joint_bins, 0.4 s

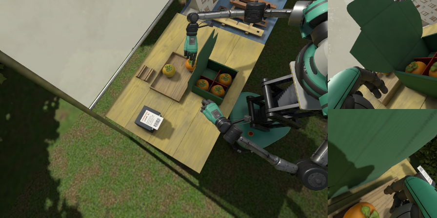R joints 73 31 -50 51 99 -86 -80, 613 -194 907, 5 10 -99, -2 99 10, 65, tips 14 -8 124, 15 101 125, 6 43 74, -10 40 66, -21 39 59. L joints 42 55 -36 103 98 -47 -40, 539 146 935, 21 -36 -91, -46 78 -42, 40, tips 15 -19 125, 24 -74 125, 6 -74 125, -10 -40 66, -22 -39 59. Torso joints 242. Base. Camera 676 453 1809, 10 -33 -94, -99 -4 -10

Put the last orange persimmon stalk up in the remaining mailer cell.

122 126 128 123 126 132 121 172 128 128 128 128 128 128 128 128 128 128 128 128 128 128 128 128 128 128 128 128 128 128 106 128 128 128 128 128 128 128 128 128 128 128 128 128 128 128 128 128 128 128
